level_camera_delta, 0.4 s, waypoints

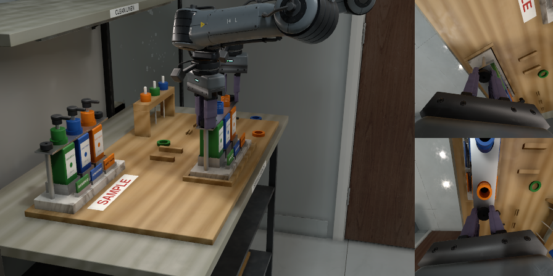R 63 411 1483, 0 100 0, -100 0 9, 25. L -4 412 1257, 0 100 0, -55 0 84, 25. Base. Camera 580, 0 34 94, 100 0 0

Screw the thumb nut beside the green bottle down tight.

R499499500500539500475 L499500499500540500475 B500500500
